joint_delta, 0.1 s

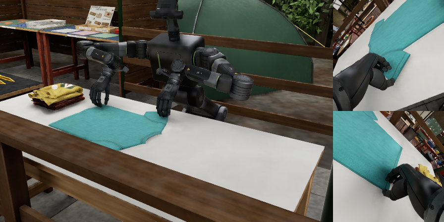R joints 107 48 -93 125 54 -80 80, 512 -151 16, 1 0 -100, 100 0 1, 26, tips 15 26 125, 21 67 126, 4 67 125, -13 68 122, -28 71 109. L joints 86 54 -70 140 49 -95 78, 441 171 16, 1 0 -100, -100 -1 -1, 29, tips 15 -25 124, 21 -68 125, 4 -69 125, -13 -70 122, -28 -72 109. Torso joints 130. Base. Camera 1673 985 600, -78 -51 -36, -55 84 1

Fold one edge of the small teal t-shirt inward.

R497499498498498502500501t501501499i500500499m500501500r500500500l500500500 L498501498498499502498500t500500500i500500500m500500500r500501500l500501500
